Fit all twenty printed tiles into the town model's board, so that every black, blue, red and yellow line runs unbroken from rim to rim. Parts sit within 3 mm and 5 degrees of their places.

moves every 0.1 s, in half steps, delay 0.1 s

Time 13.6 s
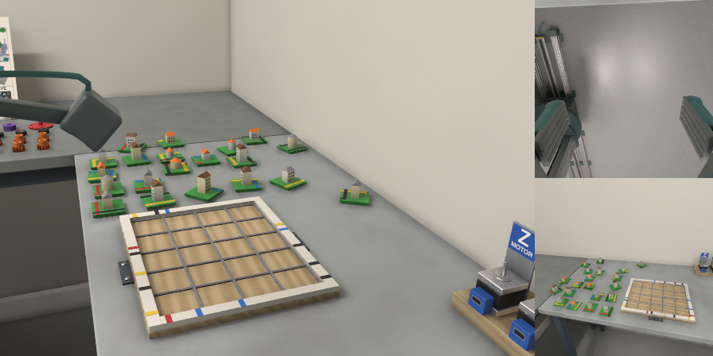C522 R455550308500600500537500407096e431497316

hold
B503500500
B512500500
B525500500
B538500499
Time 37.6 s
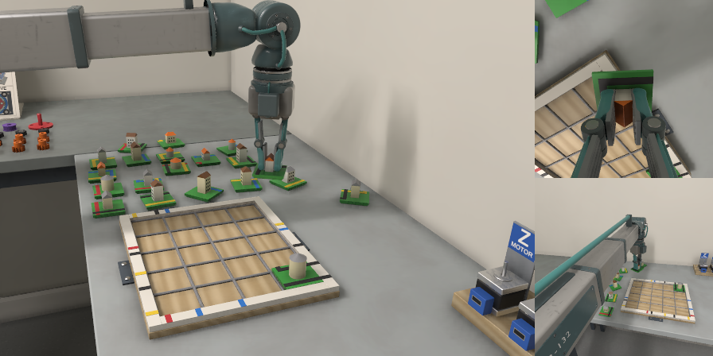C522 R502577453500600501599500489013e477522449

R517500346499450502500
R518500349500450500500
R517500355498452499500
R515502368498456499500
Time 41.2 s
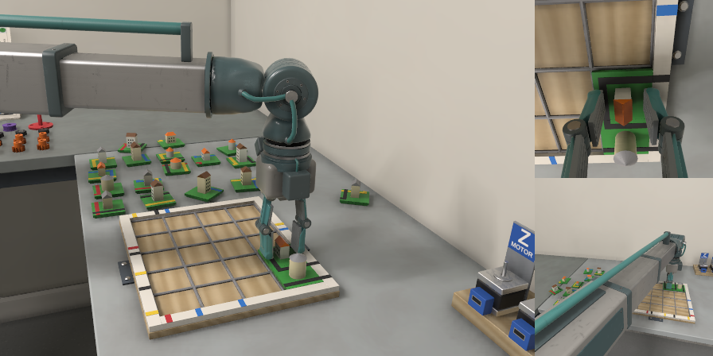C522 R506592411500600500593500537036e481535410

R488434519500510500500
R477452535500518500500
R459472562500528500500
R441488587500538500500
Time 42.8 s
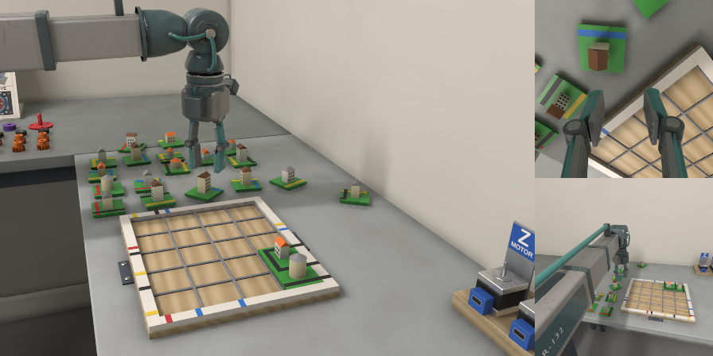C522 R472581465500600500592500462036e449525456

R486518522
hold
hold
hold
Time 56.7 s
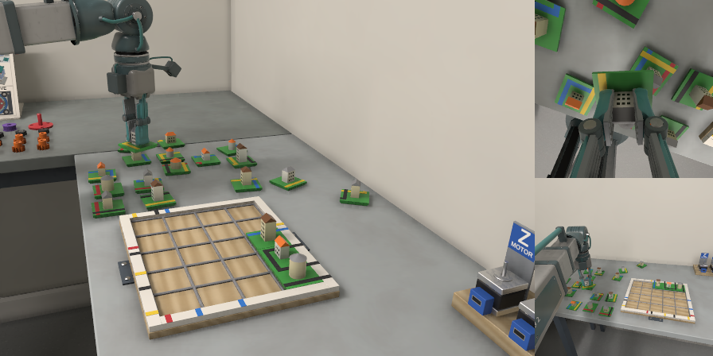C522 R438577486499600500579501438016e418522472

R619500402501438498500
R619500402501438498500
R619500402499440497500
R619500402498440499500
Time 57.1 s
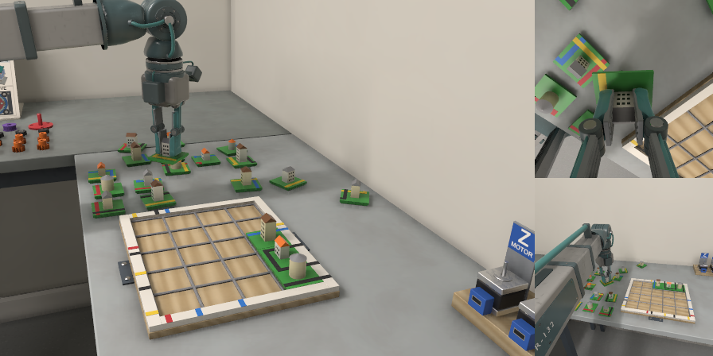C522 R456577470499600501594501467016e434522460

R619500402498440499500
R619500402498440499500
R617500401498440499500
R613500405498440499500
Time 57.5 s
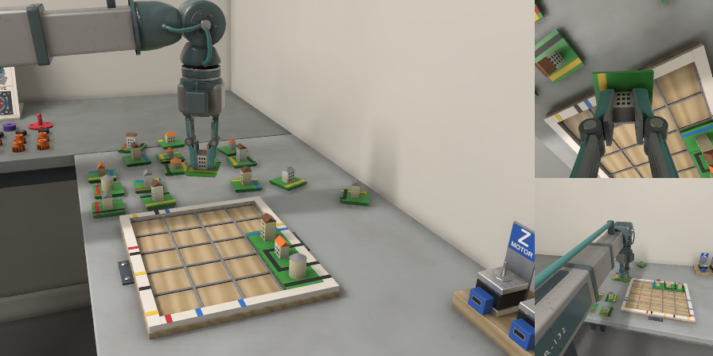C522 R474577455499600500600501498016e451522448

R604502412500444500500
R584510429500452500500
R564520447501464498500
R539542469499476497500
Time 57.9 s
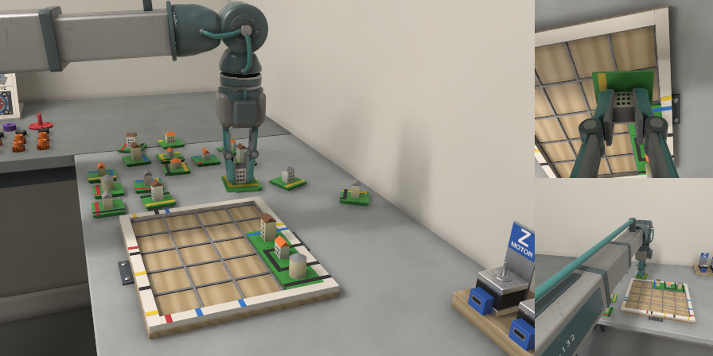C522 R490578441499600500596501527016e466522436

R521560482
R508562493
R504554497500498500500
R500534500
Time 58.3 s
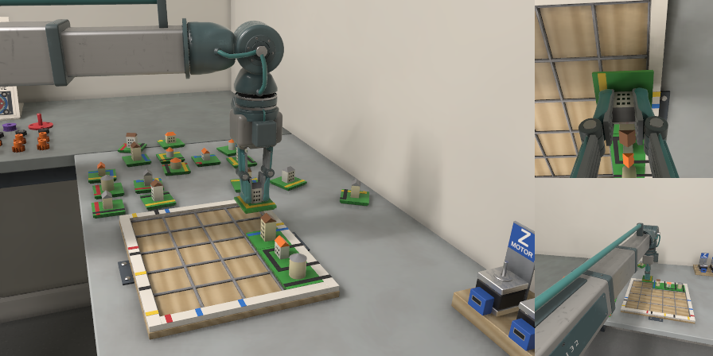C522 R495585437500600500593500537016e471528433

hold
hold
hold
hold
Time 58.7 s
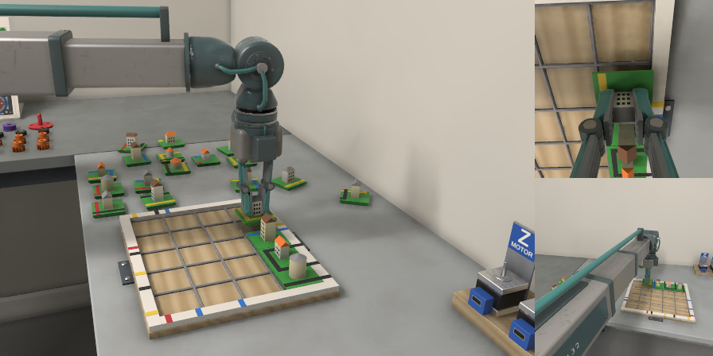C522 R495589437500600500593500537016e471532433

R500506500
R500514500
R500518500
R500518500
R503516499
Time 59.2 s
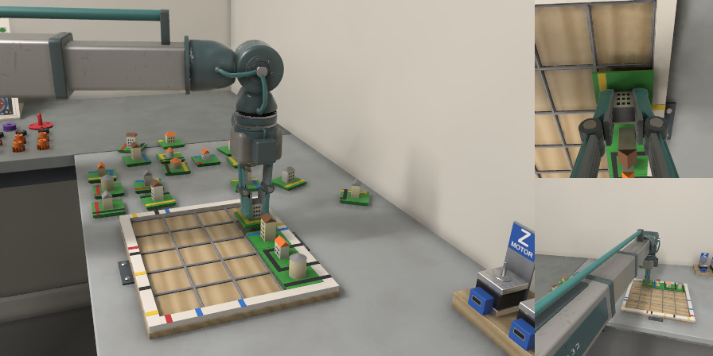C522 R495591437500600500593500537016e471533433

R504514497
R505512498
R503506499
hold
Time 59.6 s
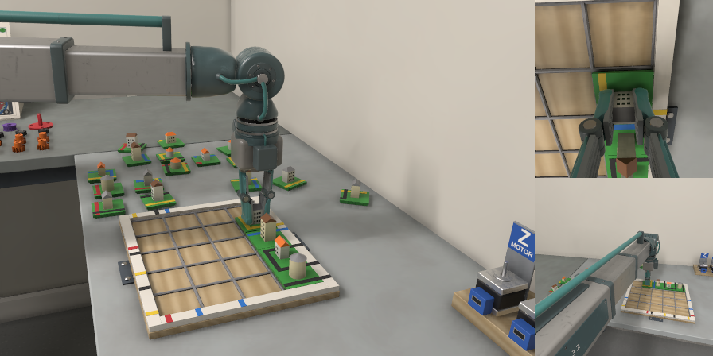C522 R496593437500600500593500537016e471535432

hold
R500502500500500500520
hold
hold
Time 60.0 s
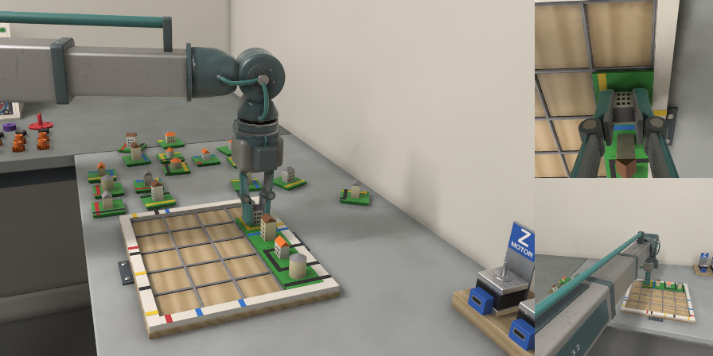C522 R496593437500600500593500537018e471536432

hold
R500500500
hold
R500492500
R500480500
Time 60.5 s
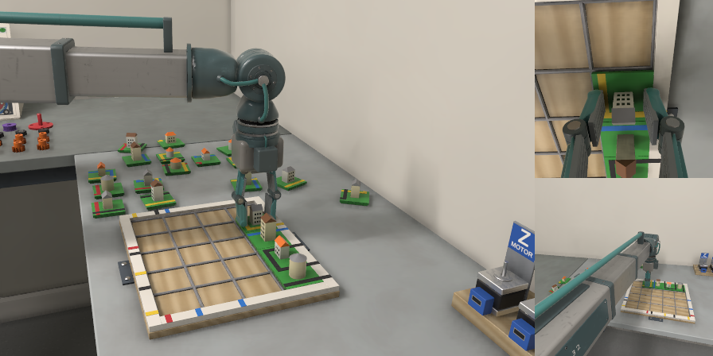C522 R496593437500600500593500537036e471536432

R500458500
R498434504500502500500
R493428514500506500500
R482442531500514500500
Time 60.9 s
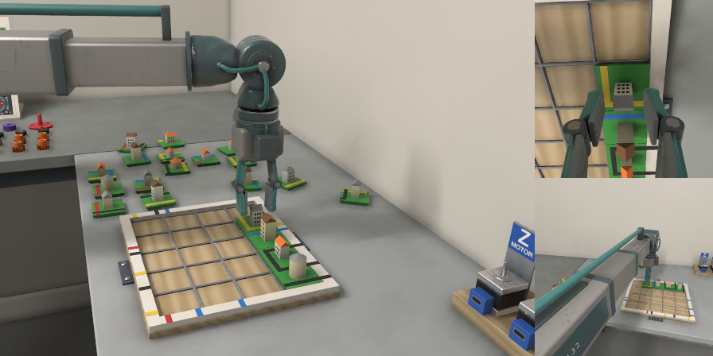C522 R496587437500600500593500537036e471532432

R468464558500524500500
R452484588500536500500
R440494611500544500500
R429498628500550500500
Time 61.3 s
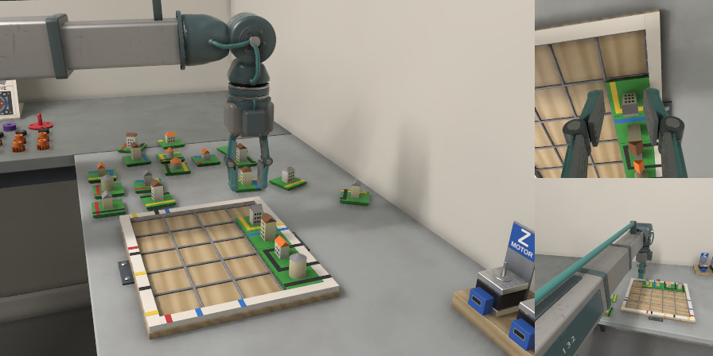C522 R491581446500600500597500525036e468525438

R425500635500552500500
R421500637500554500500
R423500638500554500500
R423500638502554501500
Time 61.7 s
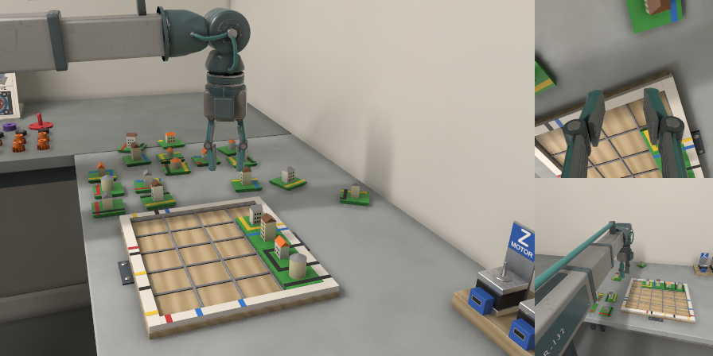C522 R480581466500600499600500497036e458525456

R423500638502554501500
R421500637502554501500
R421500637500554500500
R421500639500552500500
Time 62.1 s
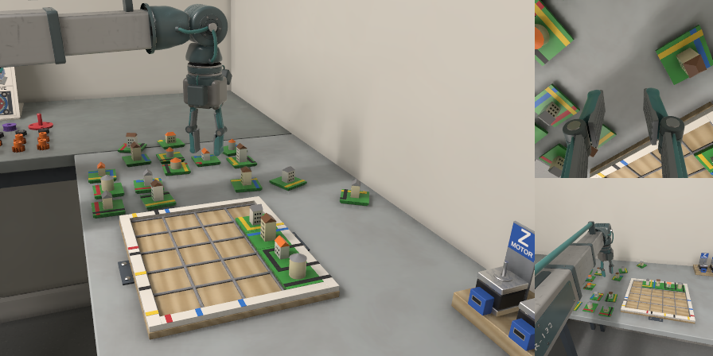C522 R469581488500600500595500469036e448525474

R422500640502552501500
R422500640502552501500
R423500638502554501500
R423500638502554501500
